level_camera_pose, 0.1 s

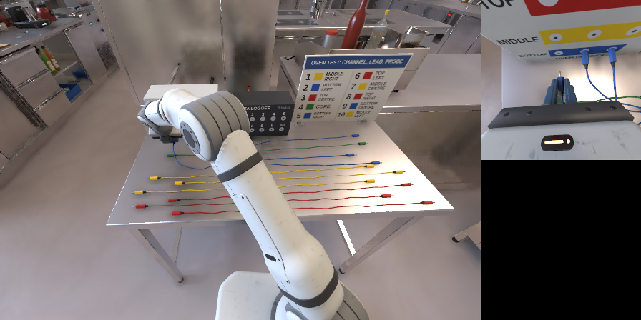R -282 533 642, -4 86 51, 100 1 7, 12. Base. Head 3 46. Camera 591, 0 72 70, 100 0 0
R430633411496586551600501507012 B500500500 E500500

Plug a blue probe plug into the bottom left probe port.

R429634416497586551600501505000
